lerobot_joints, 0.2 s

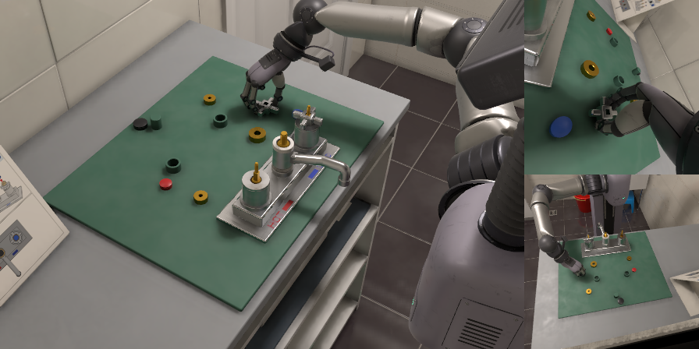R joints 130 76 43 81 -52 -59 -52, 503 -376 21, 0 0 -100, 73 69 0, 29, tips 12 18 105, 20 59 106, 6 59 106, -9 34 55. Torso joints 612. Camera 148 544 815, 26 -66 -71, -93 -37 1
{"j1.pos": 129.9, "j2.pos": 76.0, "j3.pos": 43.4, "j4.pos": 81.0, "j5.pos": -51.6, "j6.pos": -58.6, "j7.pos": -52.2, "grip.pos": 36, "thumb_x.pos": 12.5, "thumb_y.pos": 17.6, "thumb_z.pos": 104.8, "index_x.pos": 19.7, "index_y.pos": 59.1, "index_z.pos": 105.6, "middle_x.pos": 5.6, "middle_y.pos": 59.3, "middle_z.pos": 105.9, "ring_x.pos": -8.5, "ring_y.pos": 34.2, "ring_z.pos": 54.9, "t1.pos": 611.6}

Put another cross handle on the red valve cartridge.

{"j1.pos": 129.9, "j2.pos": 76.0, "j3.pos": 43.4, "j4.pos": 81.0, "j5.pos": -51.5, "j6.pos": -58.6, "j7.pos": -52.3, "grip.pos": 15, "thumb_x.pos": 12.4, "thumb_y.pos": 22.5, "thumb_z.pos": 104.4, "index_x.pos": 19.7, "index_y.pos": 55.6, "index_z.pos": 105.5, "middle_x.pos": 5.6, "middle_y.pos": 55.6, "middle_z.pos": 105.7, "ring_x.pos": -8.6, "ring_y.pos": 34.2, "ring_z.pos": 54.3, "t1.pos": 611.6}
